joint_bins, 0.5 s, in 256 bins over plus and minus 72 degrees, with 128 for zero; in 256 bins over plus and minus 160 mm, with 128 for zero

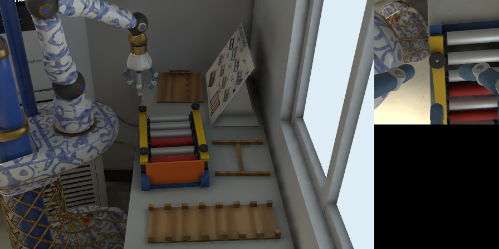R joints -36 -20 -43 135 -15 60 62, 303 -65 199, 0 0 -100, 51 -86 0, 60, tips 0 -38 146, 33 19 147, -33 19 146. Torso joints 493. Base. Camera -302 -1437 1071, 41 71 -57, 87 -50 0

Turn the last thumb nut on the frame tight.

121 121 128 121 124 140 99 107 128 128 128 128 128 128 128 128 128 128 128 128 128
